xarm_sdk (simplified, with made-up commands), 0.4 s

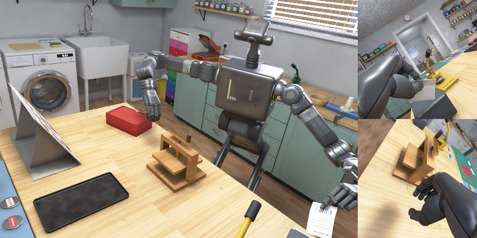R 399 -308 933, 2 3 -100, 50 87 4, 27, tips 15 26 124, 21 68 125, 4 68 125, -13 69 122, -27 71 110. L 538 470 943, 60 -47 -64, -54 34 -77, 0, tips 15 -44 123, 18 -54 125, 6 -45 63, -10 -43 56, -22 -42 51. Base. Camera 1328 364 1522, -77 -44 -46, -54 84 10
right.set_servo_cartesian([398.9, -307.7, 932.8, 177.8, 0.3, 150.0])
right.set_gripper_position(241)
right.move_thumb(14.7, 25.8, 123.9)
right.move_index(20.9, 68.2, 125.2)
right.move_middle(3.9, 67.8, 125.2)
right.move_ring(-12.8, 69.1, 121.6)
right.move_little(-27.4, 71.5, 109.6)
left.set_servo_cartesian([537.8, 469.7, 943.1, -129.9, -2.8, -125.8])
left.set_gripper_position(0)
left.move_thumb(15.4, -43.6, 123.2)
left.move_index(17.7, -53.7, 125.2)
left.move_middle(6.4, -44.6, 62.9)
left.move_ring(-10.0, -43.2, 55.6)
left.move_little(-22.0, -42.1, 51.0)
base.move(0.0, 0.0, 0.0)

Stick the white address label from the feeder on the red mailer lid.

right.set_servo_cartesian([398.9, -307.7, 932.8, 177.8, 0.4, 150.0])
right.set_gripper_position(242)
right.move_thumb(14.5, 25.5, 124.0)
right.move_index(20.9, 68.3, 125.2)
right.move_middle(4.0, 67.4, 125.2)
right.move_ring(-12.9, 69.9, 121.6)
right.move_little(-27.4, 71.3, 109.6)
left.set_servo_cartesian([479.9, 405.8, 959.5, -123.7, 0.7, -134.4])
left.move_thumb(16.2, -53.5, 119.1)
left.move_index(19.1, -40.6, 119.8)
left.move_middle(6.4, -44.6, 63.0)
left.move_ring(-10.2, -43.5, 55.3)
left.move_little(-21.6, -42.1, 51.2)
base.move(0.0, -0.1, 0.0)
